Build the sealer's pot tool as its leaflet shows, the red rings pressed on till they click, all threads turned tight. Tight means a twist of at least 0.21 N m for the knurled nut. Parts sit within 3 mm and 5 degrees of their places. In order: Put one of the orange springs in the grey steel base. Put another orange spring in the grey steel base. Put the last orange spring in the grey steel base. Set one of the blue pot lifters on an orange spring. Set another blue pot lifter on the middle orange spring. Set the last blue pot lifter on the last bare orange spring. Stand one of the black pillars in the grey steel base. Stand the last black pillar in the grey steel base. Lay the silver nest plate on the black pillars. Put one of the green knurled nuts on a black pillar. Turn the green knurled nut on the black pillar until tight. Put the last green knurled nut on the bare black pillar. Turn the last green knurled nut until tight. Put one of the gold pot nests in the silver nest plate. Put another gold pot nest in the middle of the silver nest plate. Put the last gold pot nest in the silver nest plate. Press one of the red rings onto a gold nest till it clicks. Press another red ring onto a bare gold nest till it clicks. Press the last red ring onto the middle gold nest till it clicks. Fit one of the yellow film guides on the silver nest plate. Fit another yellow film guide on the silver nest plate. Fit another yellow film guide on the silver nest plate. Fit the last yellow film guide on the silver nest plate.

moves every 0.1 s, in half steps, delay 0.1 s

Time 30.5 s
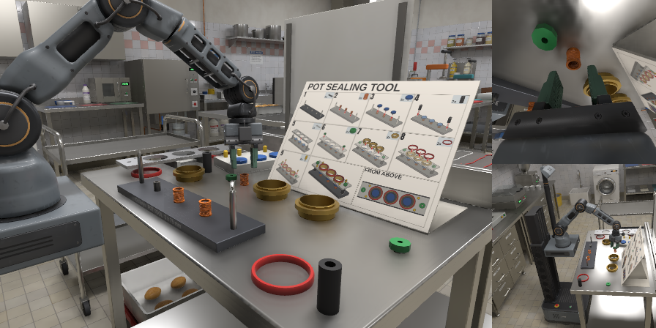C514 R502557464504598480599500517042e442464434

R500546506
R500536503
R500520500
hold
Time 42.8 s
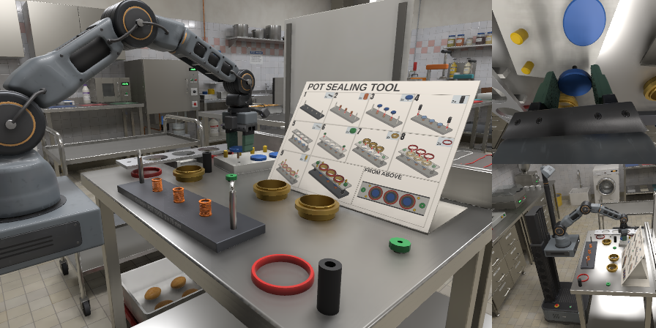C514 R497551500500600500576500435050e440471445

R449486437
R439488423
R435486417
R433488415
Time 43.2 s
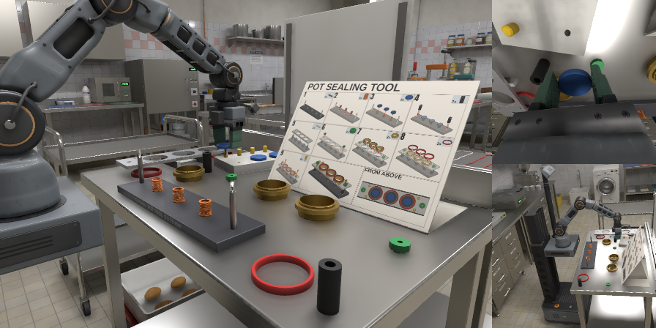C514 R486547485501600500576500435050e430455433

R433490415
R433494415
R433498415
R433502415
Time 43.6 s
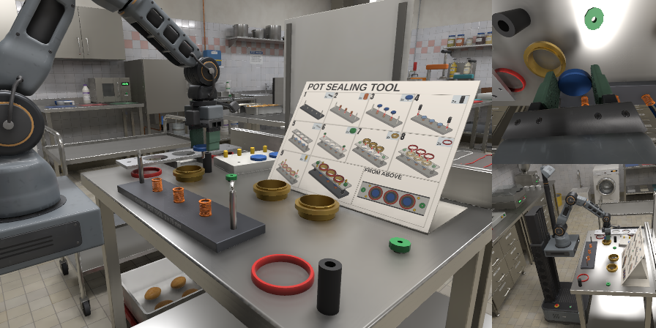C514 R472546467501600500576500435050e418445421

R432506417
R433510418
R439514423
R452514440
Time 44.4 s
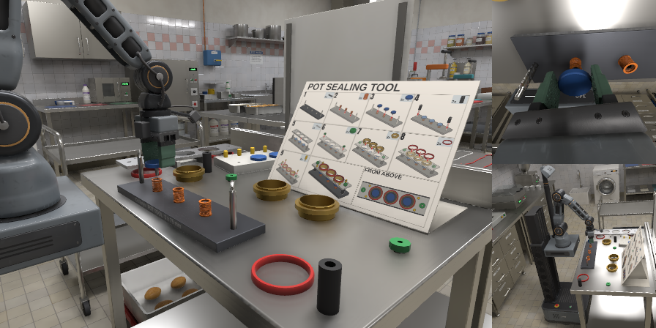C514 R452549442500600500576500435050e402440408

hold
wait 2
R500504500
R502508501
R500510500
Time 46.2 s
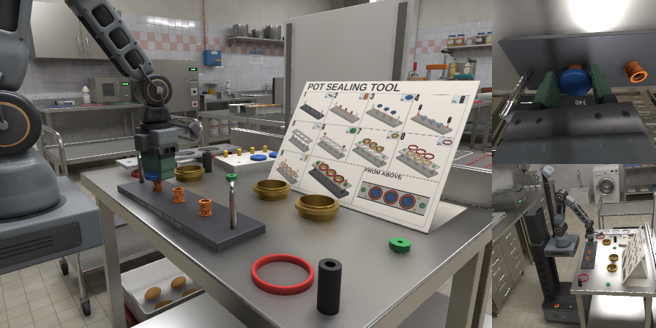C514 R452556441500600500576500435050e407441411

R500504500500500500510
R500502500500500500509
hold
hold
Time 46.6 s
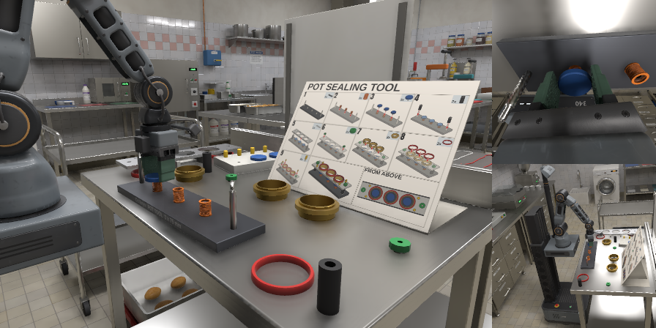C514 R452557441500600500576500435050e408441412

hold
hold
hold
hold
R500486500
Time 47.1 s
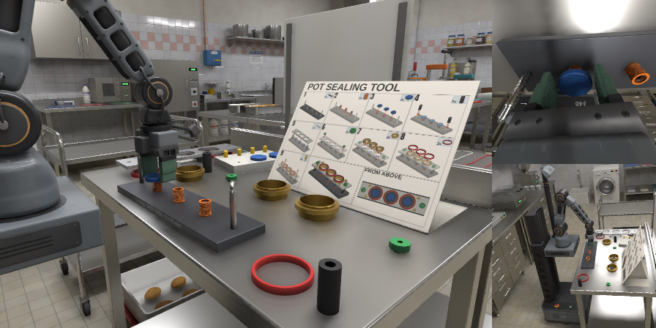C514 R452557441500600500576500435059e408441412

R502472501500500500509
R509462508
R520464520
R538476541
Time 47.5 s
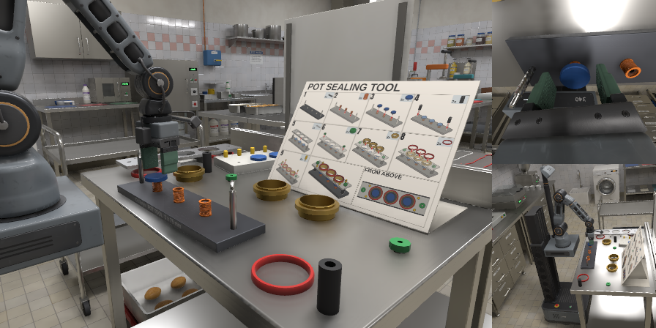C514 R454550443500600500576500435068e405440409

R555490561
R569496576
R574494580
R575494581
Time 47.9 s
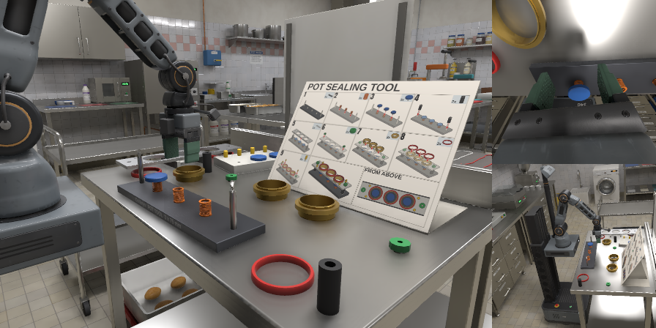C514 R465549456500600499576500435068e413443416

R577496582
R578498584
R577500582
R577504582
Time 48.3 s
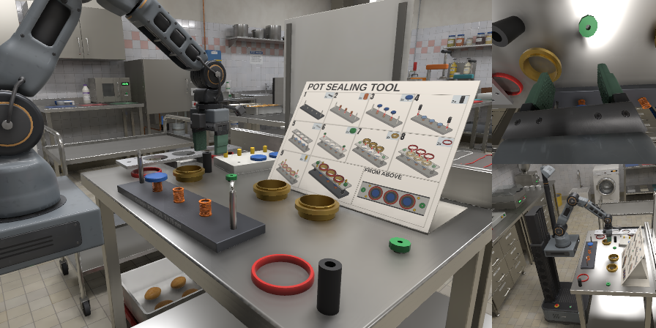C514 R481548474500600499576500435068e425450427

R577508582
R577512582
R578514581
R575518578
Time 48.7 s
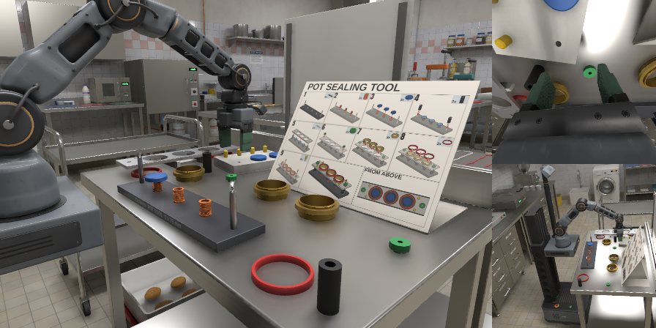C514 R499550493500600499576500435068e440468442

R570522574
R555522561
R540518543
R523510522
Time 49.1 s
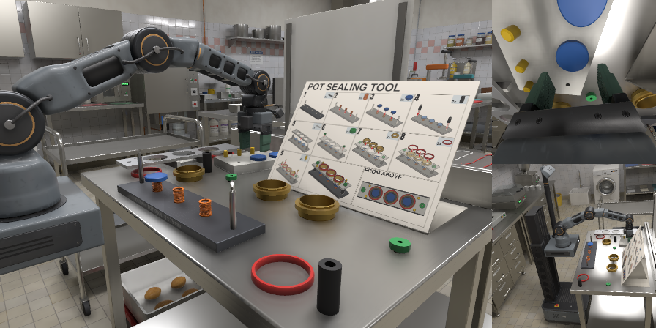C514 R510554506500600499576500435068e448485449

R511504509
hold
hold
R502516501
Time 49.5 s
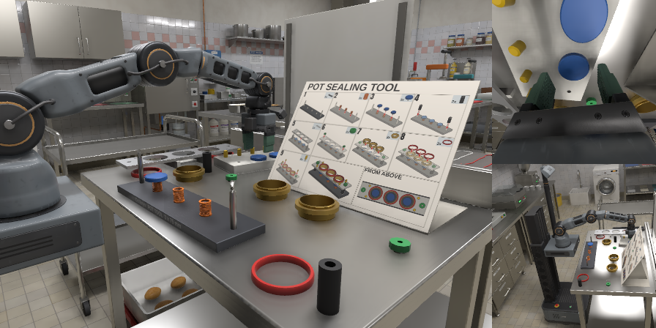C514 R512554508500600500576500435068e450492451

R500530503
R500536503
R500526500
R501516498
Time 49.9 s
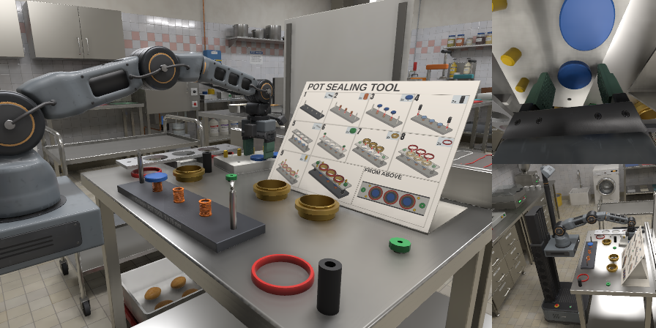C514 R512560508500600500576500435068e451494452

hold
R500500500
R500498500500500500475
hold
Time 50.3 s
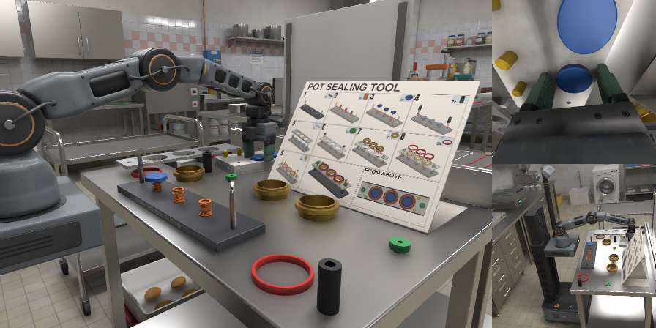C514 R512561508500600500576500435068e451495452

hold
hold
hold
hold
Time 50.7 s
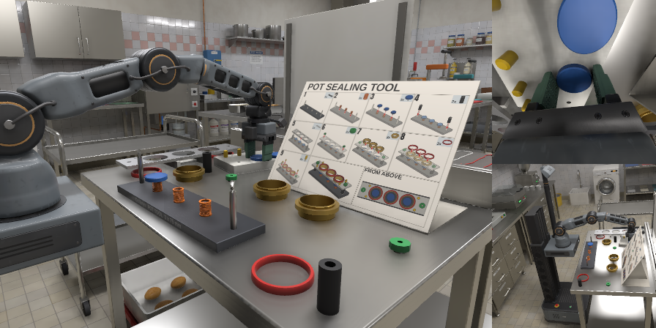C514 R512561508500600500576500435052e451495452

hold
hold
hold
R500500500500500500490
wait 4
R500490500
R500476500
R500458500
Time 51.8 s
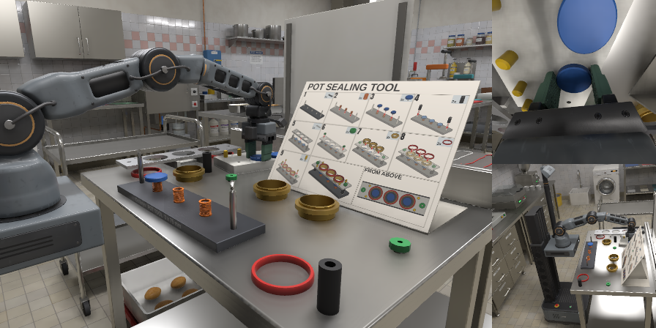C514 R512560508500600500576500435050e451494452

R497448497
R492452488
R485462474
R475476449
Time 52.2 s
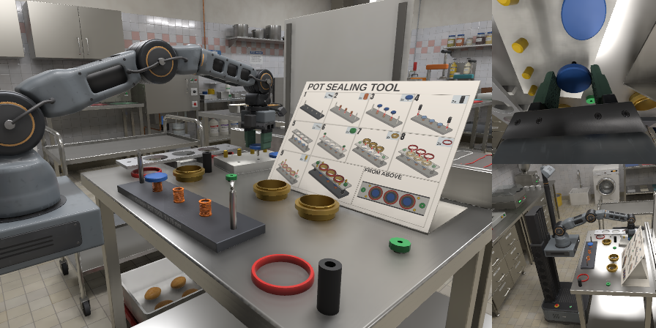C514 R511551506500600500576500435050e448486450

R462486428
R454488413
R451486407
R449488406
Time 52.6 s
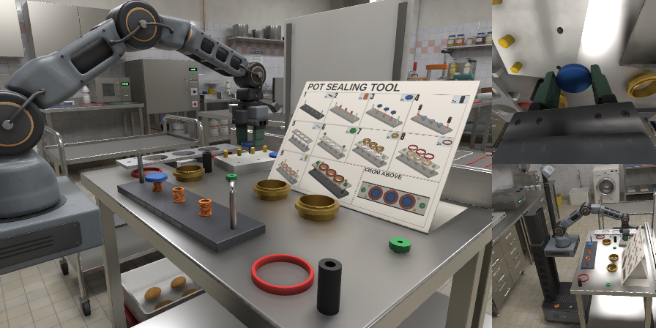C514 R505548493501600500576500435050e443470442

R448488404
R448490404
R451494404
R451498404
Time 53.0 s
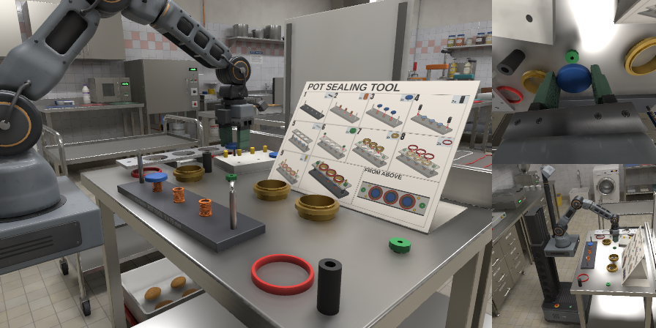C514 R493545471501600500576500435050e431452427

R451498404
R448500404
R449504406
R451506404
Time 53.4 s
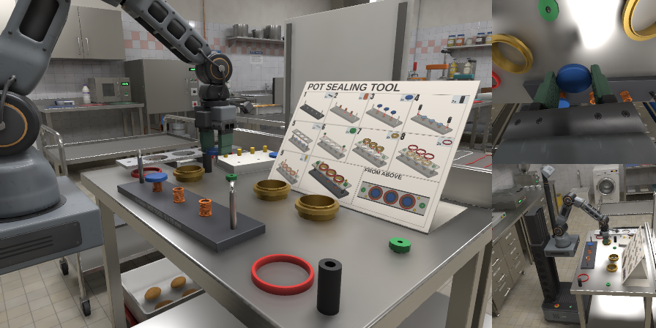C514 R482545450501600500576500435050e420445416

R451508404
R451510407
R456514414
R465514433
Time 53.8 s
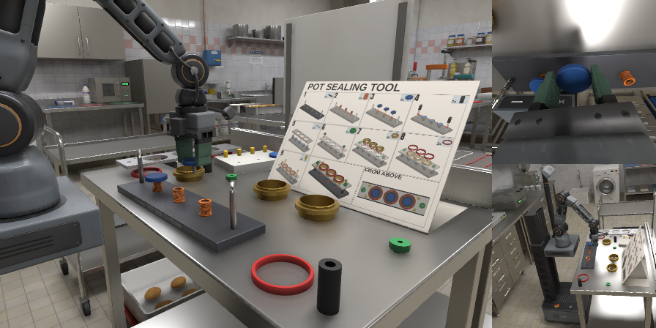C514 R473547433501600500576500435050e413442409

R475510452
R487506473
R495502488
R500500494
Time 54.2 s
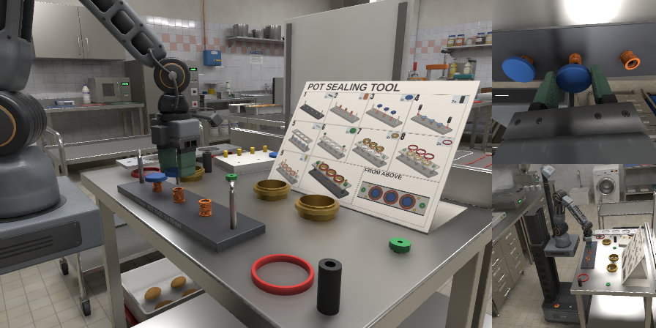C514 R467549421500600500576500435050e408441406

R501500498
R500500500502500501500
hold
hold
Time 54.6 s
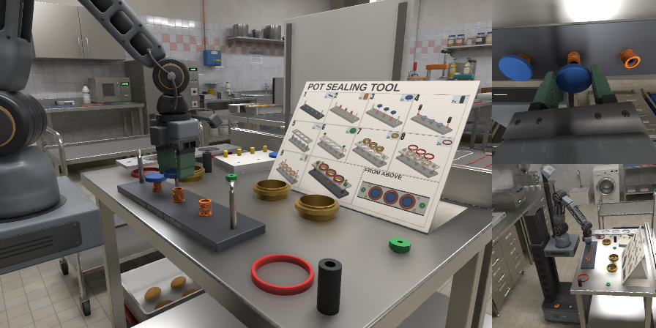C514 R467549421500600500576500435050e408441406

hold
R502502501
R503506503
R502508501
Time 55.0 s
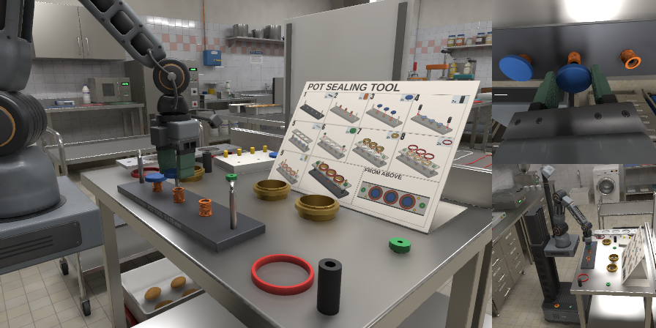C514 R467550421500600500576500435050e409441406

R500510500
R500510500
R500510500
R500510500
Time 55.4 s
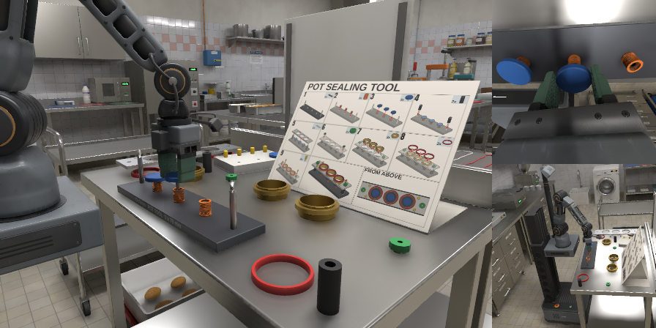C514 R468552421500600500576500435050e411441407

R500510500
R501510498
R500510500
R500510500
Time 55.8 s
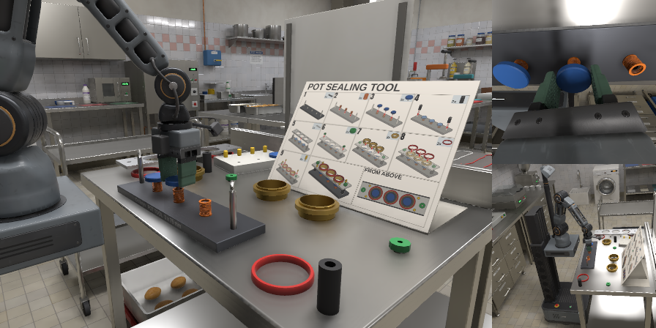C514 R468554421500600500576500435050e412442407

R500510500
R500510500
R500508500
R500506500
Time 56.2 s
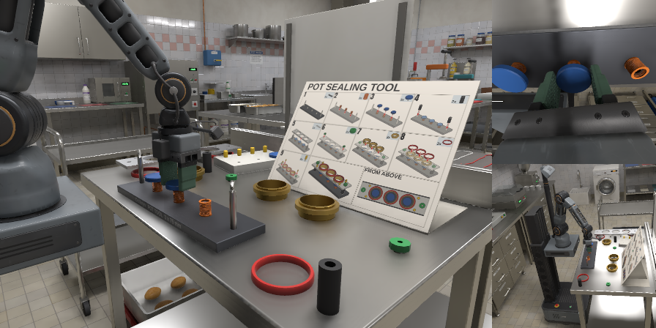C514 R468556421500600500576500435050e414442407

R500506500500500500510
R500504500500500500509
hold
hold
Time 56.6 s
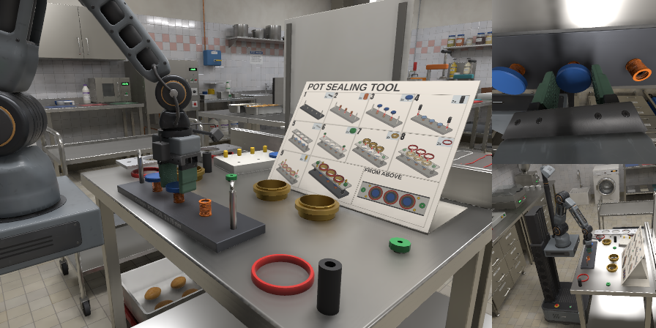C514 R468557421500600500576500435060e415442408

hold
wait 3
R500486500
R502472501500500500509
R506464511501500498500
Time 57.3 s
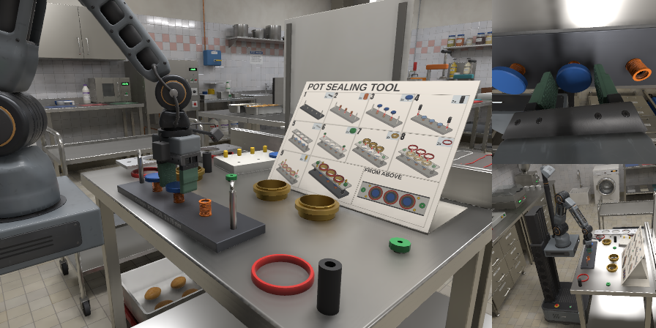C514 R468556421500600500576500435059e414442407

R516464524503502497500
R532478549504506495500
R546492569505508494500
R557496587509508492500
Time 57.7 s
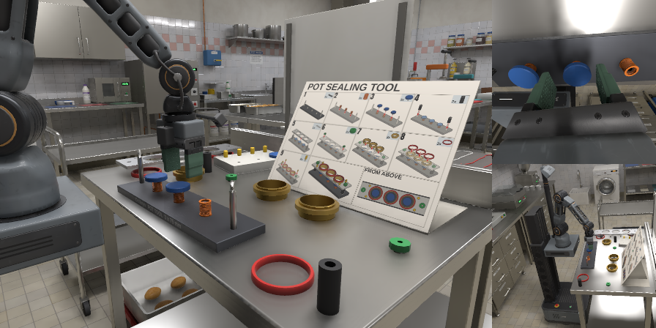C514 R472549429502600502574500433068e413442409

R562492593511508491500
R562492596511510491500
R564494598509510489500
R565494596509510489500
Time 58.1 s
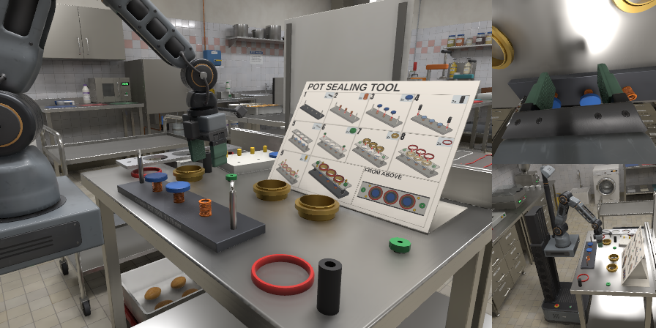C514 R485548448509599508570500428068e422446416

R563494595509510489500
R565498596509510489500
R565500596509510489500
R565502596509510489500
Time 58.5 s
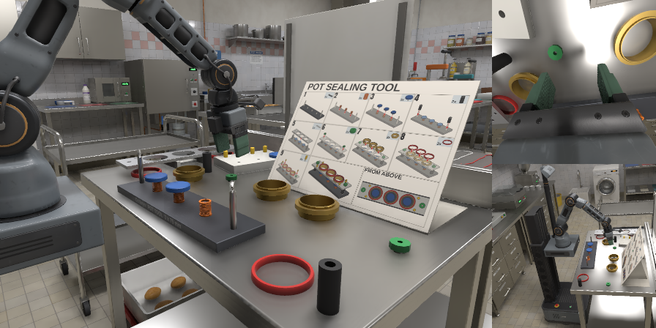C514 R498547469517598513564500423068e431452426

R565504596509510489500
R565506596509510489500
R563508595509510487500
R563510595509510487500
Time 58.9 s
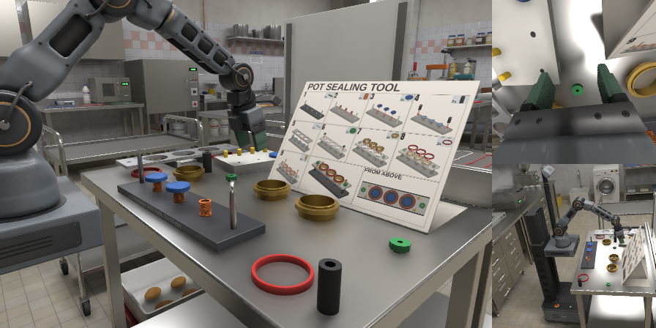C514 R510547487523596517559500419068e438460434

R565512593508510488500
R563516592508510488500
R560518586508510488500
R548516570506508490500
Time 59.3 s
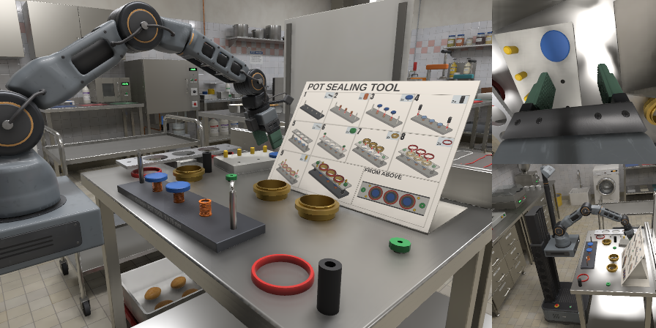C514 R524550509533592521552500415068e447481447

R535512549504506493500
R520506526
R511504512
R505502504501500498500
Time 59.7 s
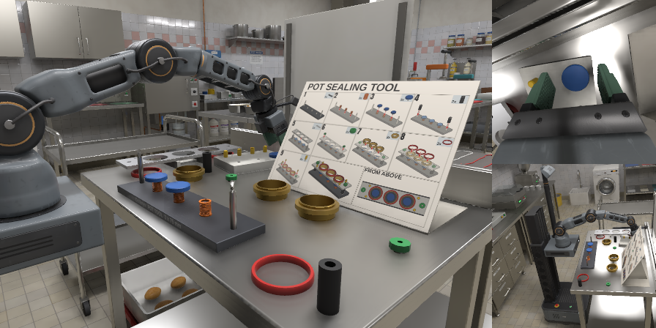C514 R530552518537590521550500413068e450491451

hold
hold
R500514500
R502530501
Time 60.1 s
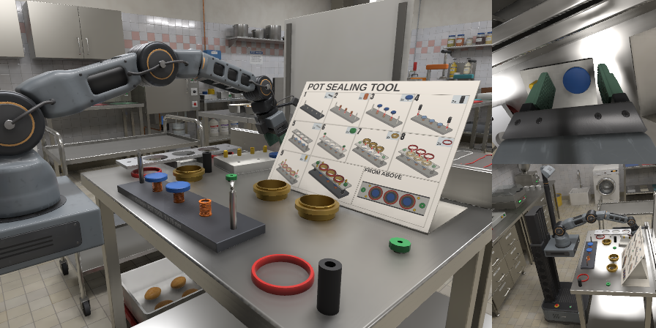C514 R530553519538590522550500413068e450492452

R500536500
R500526500
R500514500
R500506500
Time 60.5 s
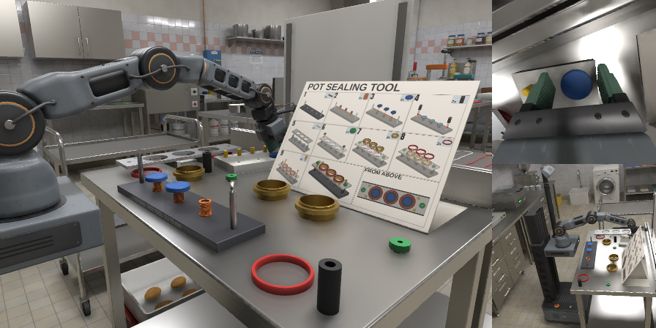C514 R530558519538590522550500413068e451494452

hold
R500498500500500500475
hold
R500500500
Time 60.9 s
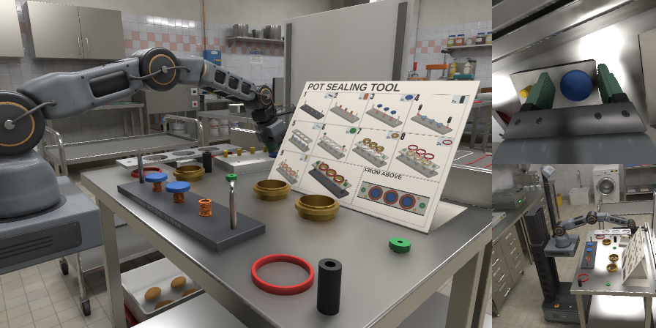C514 R530559519538590522550500413068e451495452

hold
hold
hold
hold
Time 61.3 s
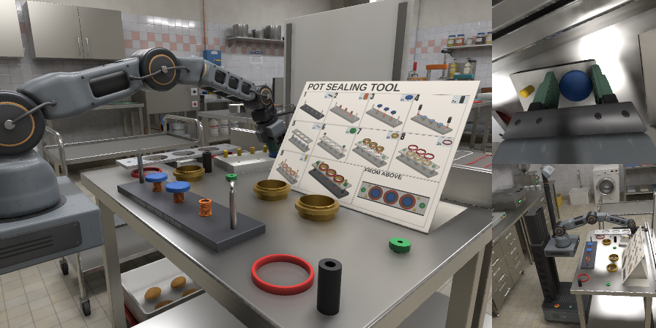C514 R530559519538590522550500413051e451495452

hold
hold
R500500500500500500490
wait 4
R500490500
R500476500
R500458500
R500450497
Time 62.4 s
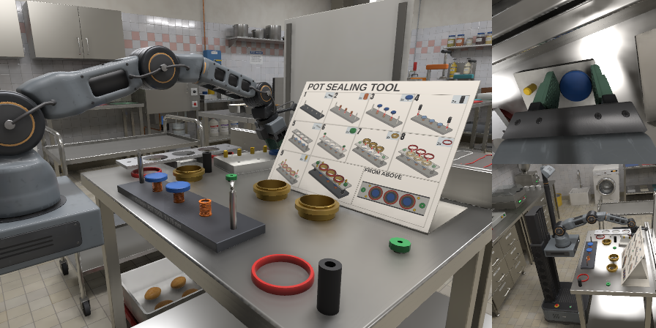C514 R530555519538590522550500413051e450493452

R493452486
R485462471500502500500
R474478448
R462490428500502500500
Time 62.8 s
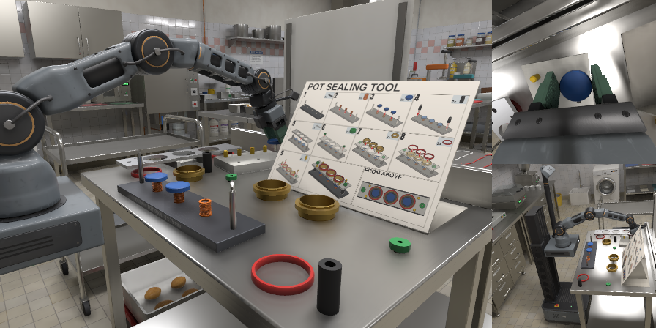C514 R527547513538590521549500413051e447481448

R454492413500504500500
R452488406
R453488401499504502500
R456490398499504502500
